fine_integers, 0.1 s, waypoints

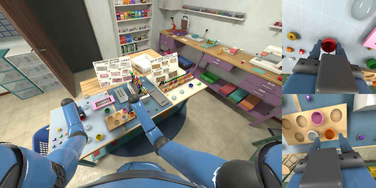R 538 78 923, 20 14 -97, 54 -84 -1, 63. L 513 534 847, 0 0 -100, 59 -81 0, 49. Base. Head 0 49. Camera 109 0 1630, 66 0 -75, 0 -100 0
53770,7782,92273,-29224,-8553,-3632,6284,51251,53409,84727,29837,9789,-26,4906,0,0,0,-19,8492

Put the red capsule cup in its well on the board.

53777,7802,92196,-29283,-8536,-3720,6284,51237,53432,87498,29840,9788,2,4722,0,0,1,-47,8492
